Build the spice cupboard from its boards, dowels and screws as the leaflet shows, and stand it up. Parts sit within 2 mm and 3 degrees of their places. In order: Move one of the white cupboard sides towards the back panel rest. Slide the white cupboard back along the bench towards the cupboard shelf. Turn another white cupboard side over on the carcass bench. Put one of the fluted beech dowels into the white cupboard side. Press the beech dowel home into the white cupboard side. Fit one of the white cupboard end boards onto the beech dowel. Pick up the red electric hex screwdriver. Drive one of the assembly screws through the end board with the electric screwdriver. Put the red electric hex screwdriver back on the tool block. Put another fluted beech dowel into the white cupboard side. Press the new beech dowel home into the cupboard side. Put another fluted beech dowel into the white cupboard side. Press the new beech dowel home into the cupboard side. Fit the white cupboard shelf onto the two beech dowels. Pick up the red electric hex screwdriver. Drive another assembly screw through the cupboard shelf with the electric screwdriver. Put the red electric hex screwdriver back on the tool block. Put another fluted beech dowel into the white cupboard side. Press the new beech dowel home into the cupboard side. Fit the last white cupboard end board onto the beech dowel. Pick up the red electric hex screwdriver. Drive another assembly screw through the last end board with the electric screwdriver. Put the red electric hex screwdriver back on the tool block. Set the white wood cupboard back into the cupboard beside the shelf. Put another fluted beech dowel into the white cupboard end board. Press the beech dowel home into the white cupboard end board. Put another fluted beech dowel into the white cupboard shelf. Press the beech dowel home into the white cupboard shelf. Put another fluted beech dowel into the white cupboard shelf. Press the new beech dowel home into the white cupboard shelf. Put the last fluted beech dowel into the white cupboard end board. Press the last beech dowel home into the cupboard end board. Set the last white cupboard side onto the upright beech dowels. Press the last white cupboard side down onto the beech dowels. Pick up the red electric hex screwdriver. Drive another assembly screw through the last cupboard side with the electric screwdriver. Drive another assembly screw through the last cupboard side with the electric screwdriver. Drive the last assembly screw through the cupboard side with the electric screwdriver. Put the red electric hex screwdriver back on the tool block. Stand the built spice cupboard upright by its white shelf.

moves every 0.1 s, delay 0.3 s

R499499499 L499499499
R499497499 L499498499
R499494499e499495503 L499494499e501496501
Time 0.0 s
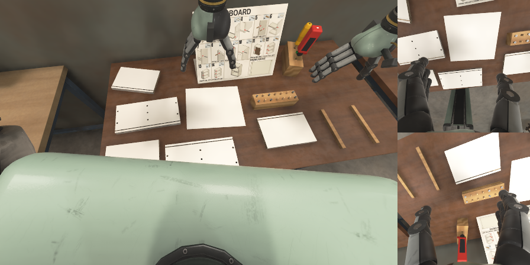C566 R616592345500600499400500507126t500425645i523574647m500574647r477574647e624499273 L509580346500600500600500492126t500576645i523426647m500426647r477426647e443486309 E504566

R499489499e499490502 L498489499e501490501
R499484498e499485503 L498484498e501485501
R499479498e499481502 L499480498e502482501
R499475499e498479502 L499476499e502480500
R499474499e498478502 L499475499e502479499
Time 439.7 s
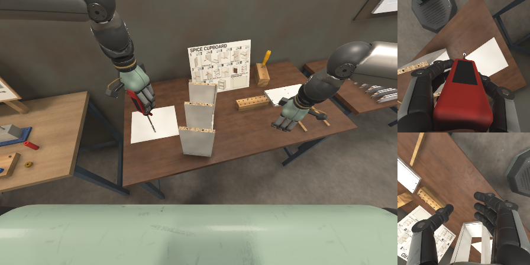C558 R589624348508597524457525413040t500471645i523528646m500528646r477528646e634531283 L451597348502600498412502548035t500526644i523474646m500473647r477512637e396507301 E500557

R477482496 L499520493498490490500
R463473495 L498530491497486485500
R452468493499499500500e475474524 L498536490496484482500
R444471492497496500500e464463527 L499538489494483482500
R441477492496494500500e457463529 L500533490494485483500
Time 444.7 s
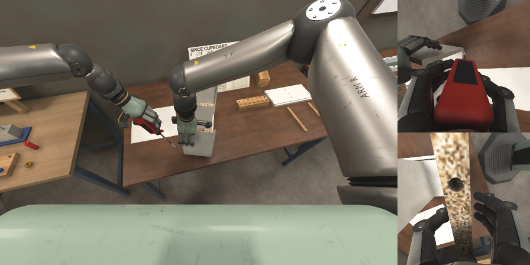C558 R491641337501600500489500401036t500473645i523526646m500526646r477526646e554531325 L454623342543590494410543510035t500526644i523474646m500473647r477512637e375534292 E500557

Rt500505500i500496500m500496500r500495500
Rt500504500i500496500m500496500r500495500
Rt500504500i500496500m500496500
Rt500504500i500496500m500496500r500495500
Rt500504500i500496500m500496500r500495500
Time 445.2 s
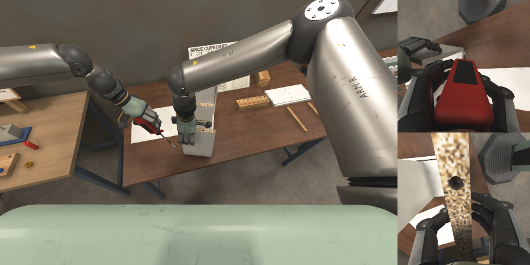C558 R491641337501600500489500401024t500479645i523521646m500521646r477520646e554531325 L454623342543590494410543510035t500526644i523474646m500473647r477512637e375534292 E500557

Rt500504500i500496500m500496500r500499500
Rt500502500i500496500m500496500r500501499
Rt500499500i500501500m500499500r500501500
Rt500516493i500492497m500493497r500490497
Rt500530482i500484493m500485493r500481493
Rt500539473i500478490m500479490r500476489
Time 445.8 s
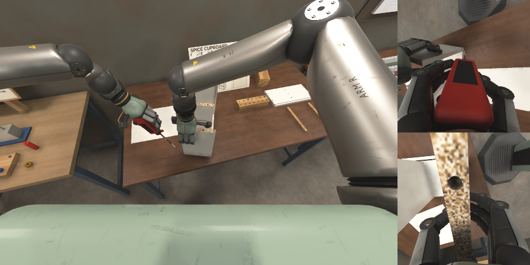C558 R491641337501600500489500401013t500484645i523515647m500515647r477516646e554531325 L454623342543590494410543511035t500526644i523474646m500473647r477512637e375534292 E500557

Rt500537474
Rt500536475
Rm500479491
hold
hold
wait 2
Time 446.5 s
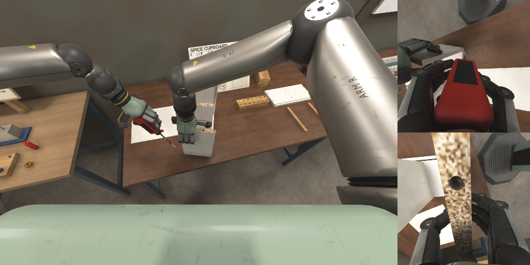C558 R491641337501600500489500401009t500487644i523514646m500514646r477513646e554531325 L454623342543590494410543510035t500526644i523474646m500473647r477512637e375534292 E500557

R503498498501500501500
R512493498501500507500
R524487497502500513500
R535482496503500519500
R542479496503500522500
R544482495503501523500e598509469 L502497498
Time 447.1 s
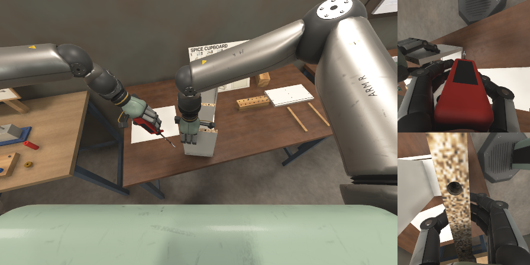C558 R496639336492600500489499401009t500487644i523513645m500514646r477514647e567531325 L454623341543590494410543510035t500526644i523474646m500473647r477512637e376534291 E500557

R543487495504501523500e592517458
R542492494504500523500e586526448
R543495495503500524500e577527439
R544499494503500524500
R543503494504500523500 L502498498
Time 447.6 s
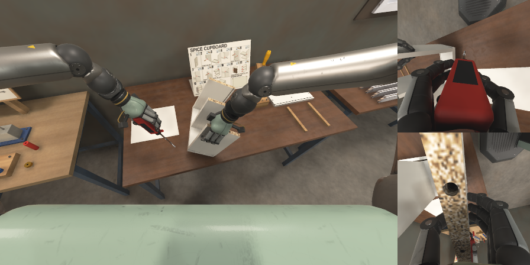C558 R513633334456590505489500401009t500486644i523513645m500514646r477514646e606535313 L453622341543590494410543511035t500526644i523474646m500473647r477512637e374534291 E500557

R542508494503500523500 L509496498500500499500
R541512494503500523500 L517495497500500498500
R539516495503501522500 L525493497500500497500
R537519495503501522500 L530492496499500496500e511498513
R535521496504501523500 L532491496499500496500e511496513
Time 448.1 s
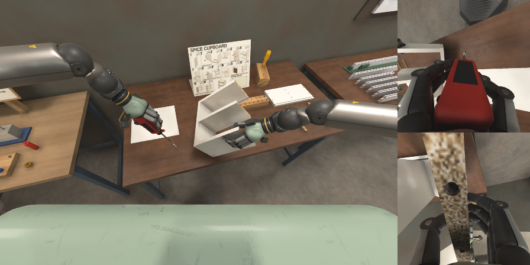C558 R535634332422563508490499401009t500486644i523513645m500513646r477513646e638550280 L456622341544590494411544510035t500526644i523474646m500473647r477512637e374534292 E500557

R533524496504500522500 L532491496500500496500
R528524496503500520500 L529492496500500496500
R522521497503501518500 L525492496500500496500m500531486
R518520497503501516500 L524493496500500496500
R513519497503500513500 L526492496500500496500
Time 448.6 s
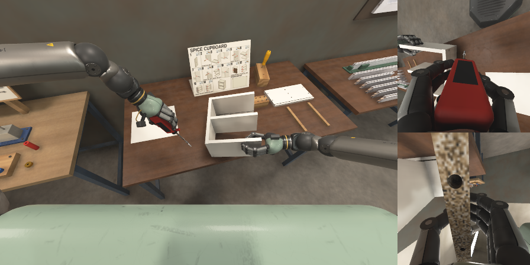C558 R554646330404525510489500401009t500486644i523514646m500513646r477513646e641562271 L473618340549587494414550510035t500526644i523474646m500473647r477512637e379533298 E500557

R509516496502501510500 L526492495499501496500
R504508497 L521493496499500497500e511499510
Rt500535476m500479490 L513495497500500498500e507497506
L506497498
hold
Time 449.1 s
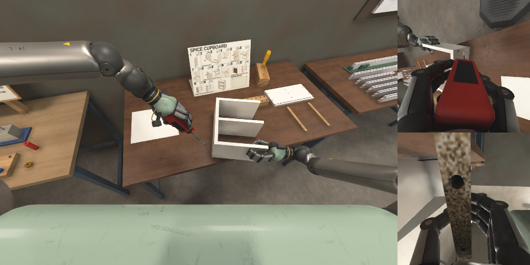C558 R562656328401500510490500401009t500486644i523514646m500513646r477513646e633585271 L487615338555583492418556510035t500526644i523474646m500473646r477512637e384535304 E500557

hold
L499498500
L499499500500500499500
L499502500500499497500
L499504501499499495500
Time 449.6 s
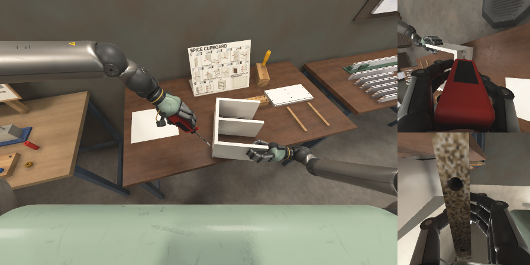C557 R563656329401500511489501401009t500486644i523514646m500513646r477513646e633587271 L490614338556582492418557510035t500526644i523474646m500473646r477512637e386534306 E500557

L499505501499499494500
L499505501499499494500
L499505500500500495500
L500505499500500497500
L499505498500500498500
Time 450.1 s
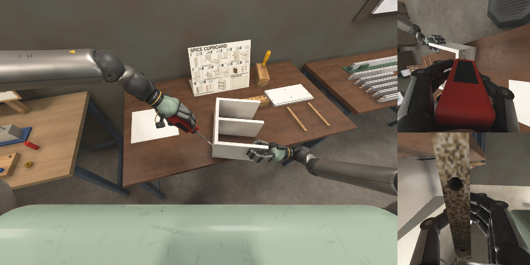C557 R563656329401500511489501401009t500486644i523514646m500513646r477513646e633587271 L490617339562578492423563508035t500526644i523474646m500473646r477512637e384538304 E500557

L499505499500500498500
L499504499500500498500
L498505499499500496500
L492509500499500493500
L488513500499500490500
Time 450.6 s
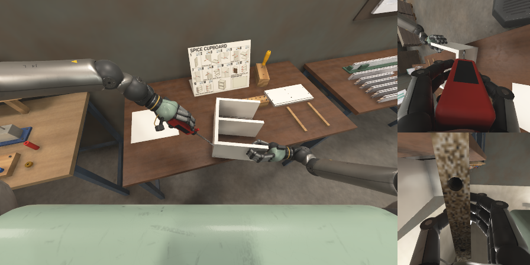C557 R563656329401500511489501401009t500486644i523514646m500513646r477513646e633587271 L490620339567574492426567508035t500526644i523474646m500473646r477512637e382542303 E500557

L488515500499500489500
L489516500499500488500
L491516500499500488500
L491517499499500489500
L492518499499500489500
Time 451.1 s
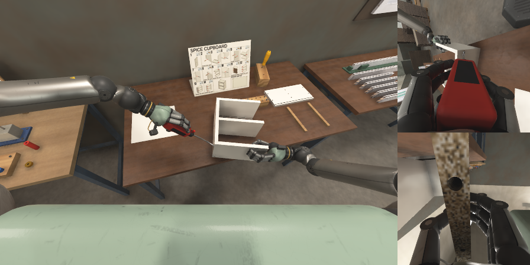C557 R563656329401500511489501401009t500486644i523514646m500513646r477513646e633587271 L485626340578562491438578507035t500526644i523474646m500473646r477512637e377549298 E500557

L493518499499500489500
L495518498499500489500
L495518497499499489500e503518500
L496518497499499489500e504521499
L497518497499498488500e505526498
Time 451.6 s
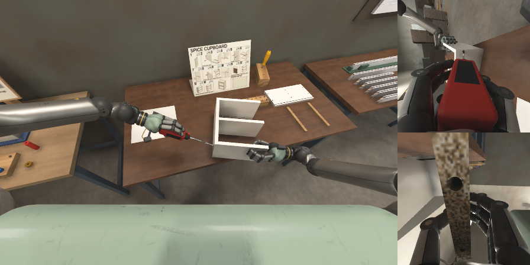C557 R563656329401500511489501401009t500486644i523514646m500513646r477513646e633587271 L480635341589544490457590505035t500526645i523475646m500473646r477512637e374560293 E500557

L498518496500498488500
L499518495500498489500
L500518495499498489500
L501518494499498489500
Rt500535477i500479490r500477489 L502517494500497489500
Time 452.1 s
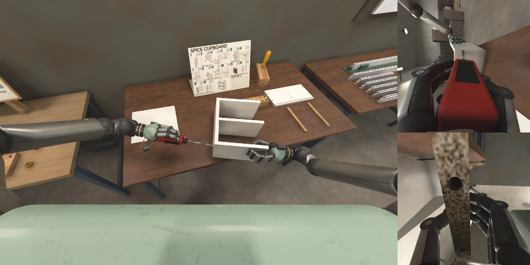C557 R563656329401500511489501401009t500486644i523514646m500513646r477513646e633587271 L476645340597523491477597503035t500526645i523475646m500473646r477512637e375572291 E500557

L503517493499496489500
L504517493499496489500
L505514494499497491500
L505507496
hold
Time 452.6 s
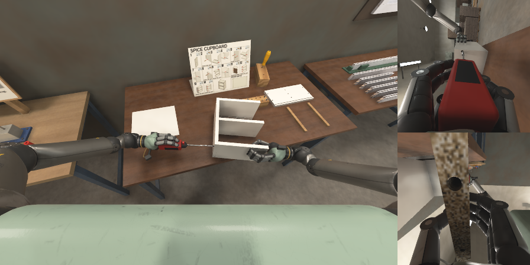C557 R563656329401500511489501401009t500486644i523514646m500513646r477513646e633587271 L475655337600503496497600501035t500526645i523475646m500473646r477512637e380588287 E500557

hold
hold
L501492509500505503500
L502487517501510505500
L503489513501507504500
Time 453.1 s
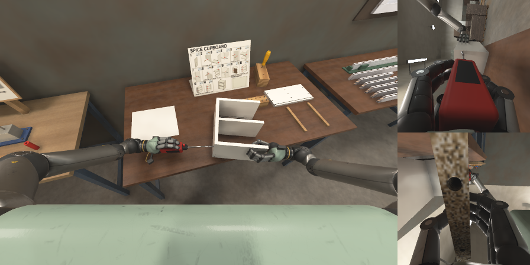C557 R563656329401500511489501401009t500486644i523514646m500513646r477513646e633587271 L475658336600496498504600500035t500526645i523475646m500474646r477512637e383595284 E500557

R499501500 L505495504
L507498498
R498501499 L509498498
R498501500499500500500 L509499499
R498501501498500500500 L509499499
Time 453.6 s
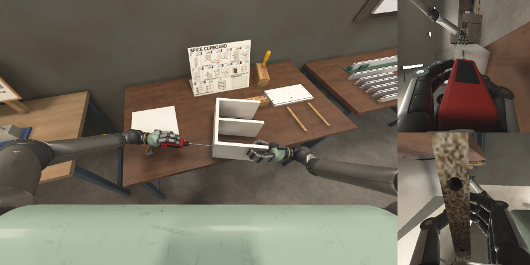C557 R563656329401500511489501401009t500486644i523514646m500513646r477513646e633587271 L477655341599501489499600501035t500526645i523475646m500474646r477512637e385591291 E500557

R497501501 L511498498
R496501501498501500500 L512498497t500463482m500530488
R494501501497501500500
R493501501497501500500 L511498498t500460478i500524493m500526493
L511497498
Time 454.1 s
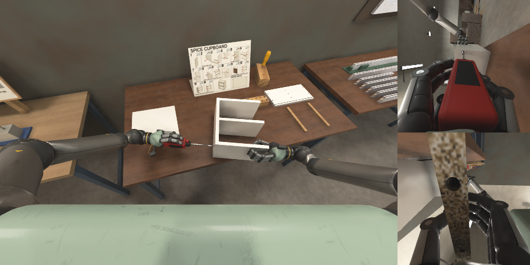C557 R564656329401500510490499401009t500486644i523513645m500513646r477513646e633587271 L480655341599502489498600501035t500526645i523475646m500474646r477512637e386592292 E500557

hold
L511498497
L510499498
hold
hold
